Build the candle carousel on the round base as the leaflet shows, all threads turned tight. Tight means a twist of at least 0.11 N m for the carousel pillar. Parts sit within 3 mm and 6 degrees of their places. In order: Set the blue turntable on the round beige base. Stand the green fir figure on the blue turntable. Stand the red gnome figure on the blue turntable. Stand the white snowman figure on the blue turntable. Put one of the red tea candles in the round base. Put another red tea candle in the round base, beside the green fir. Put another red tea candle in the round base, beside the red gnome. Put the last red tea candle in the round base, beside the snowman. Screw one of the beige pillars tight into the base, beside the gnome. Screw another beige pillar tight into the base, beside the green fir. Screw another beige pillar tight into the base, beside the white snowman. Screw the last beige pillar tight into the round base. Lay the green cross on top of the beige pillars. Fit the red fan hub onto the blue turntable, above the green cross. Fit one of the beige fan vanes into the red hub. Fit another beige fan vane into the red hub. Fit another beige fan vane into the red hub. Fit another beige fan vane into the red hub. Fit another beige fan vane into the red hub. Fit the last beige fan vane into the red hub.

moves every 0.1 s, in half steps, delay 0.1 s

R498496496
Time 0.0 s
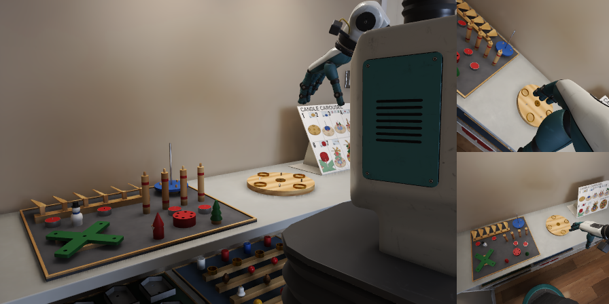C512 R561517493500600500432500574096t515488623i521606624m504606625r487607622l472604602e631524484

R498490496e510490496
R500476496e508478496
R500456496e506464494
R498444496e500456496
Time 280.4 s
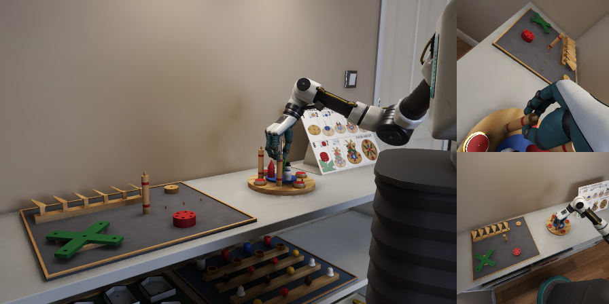C512 R543567549501600501410501457013t515533624i524560625m506561625r490540560l479540554e624536517

R500496496500602502500t501507498r500501498l500501499
R500496496502604502500t501508498i499495499m500496498l500501499
R500496496502606502500r499501498l500501498
R498496496500606502500
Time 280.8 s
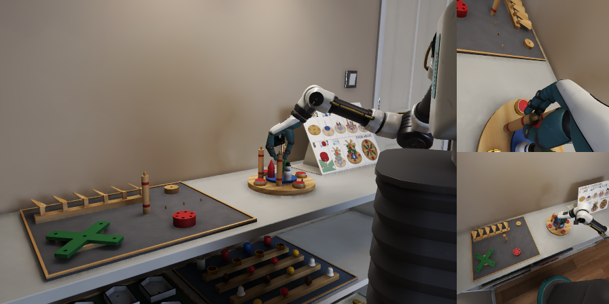C512 R543567549501600501404500526013t514534624i524561626m506562625r490541558l479541553e637540513

R498496498500608502500t502508498r500501498
R498496498500612500500
R500496498500616498500
R498496496500618498500
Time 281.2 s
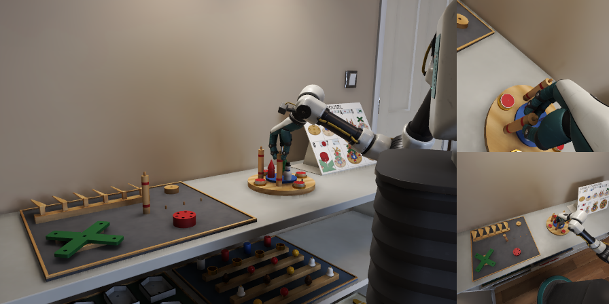C512 R543567549499600501447499585013t515533624i524560626m506561624r490542556l478541551e622556497

R498498496500618498500
R500496496502578498500t501505499i499498499m500499500
R500496498502494498500t500501500i500499500m500499500
R502496498500420496500t501498500i500502500m500502500
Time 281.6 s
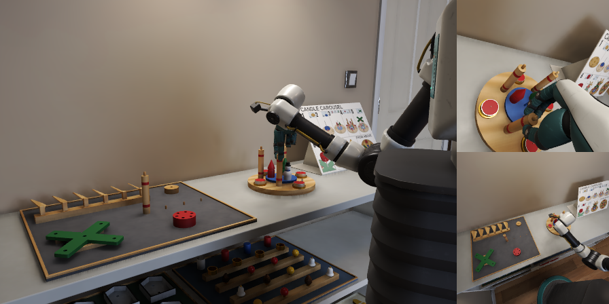C512 R543567549499600502507499600013t514533624i524560626m506561625r490542556l478541551e599558483

R504496498500386498500t501497500i500503500m500503500
R504498498500382498500i500503500
R500498496500386498500m500500499
R498498494498388498500i500502500m500499500r500499502l500499502
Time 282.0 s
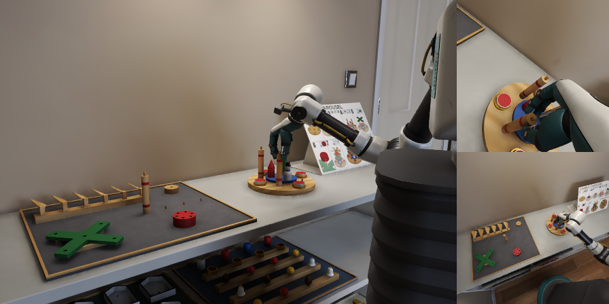C512 R544567550500600502439499579019t515529624i524563626m506564625r490542556l478541551e618557494

R498496494498388498500m500500501r500499504l500499503
R500496496498392500500m500501501l501497504
R502496498498394500500r500499506l501499505
R500496500498396500500i500499500
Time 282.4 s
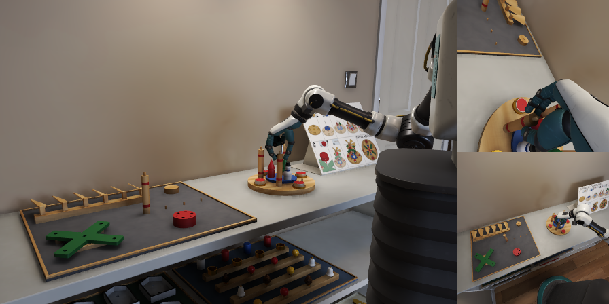C512 R543567549501600502401501516020t515529624i524565626m506564625r490541560l479539555e636542512

R498496500498396500500t500505500i500493500m500495500r500499505l500500504
R498496500498394500500
R498496498498416500500t500505500i500493499m500495500
R500496498498488500500t500502499i499496499m500499499
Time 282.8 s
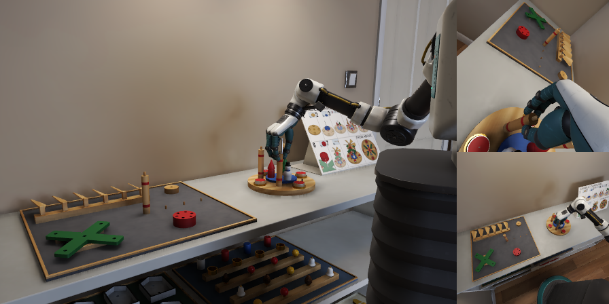C512 R543567550500600502414501448014t515532625i525561626m506561626r490540566l479539559e627536517

R502496496498560500500t500507497i499495498m500498498r500500498l500501499
R506496496500596502500m500499499r500500497l501500497
R504494496500602502500t501508498m500498499l501500497
R500494496500602502500t503507498i498495498m500496498r500500497l501500497
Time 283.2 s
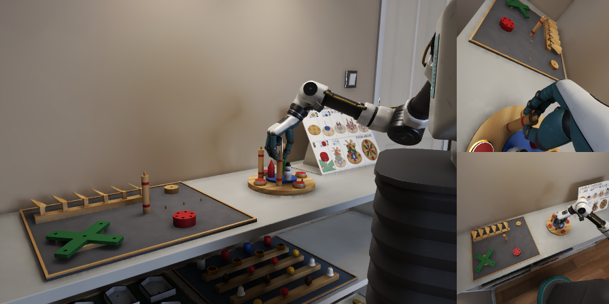C512 R543567549501600501402501482013t514533624i525560626m506562625r491540564l479539558e632536517

R498496496500604502500t503507499i498494498m500494498r500500497
R498496496502606502500l500500498
R498494496502610502500r500500497l500500498
R498494496502612500500t502508498m500496498l500500498
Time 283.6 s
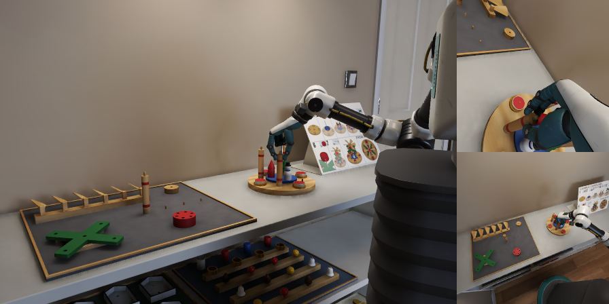C512 R543567549500600501414500551012t515533624i524560626m506561625r491540561l479539555e635545509

R498496496502614500500r499500497l500501498
R498496496500616500500
R498496498500618500500
R498496498500612498500t502507498i499495499m500497499r500501499l500501499
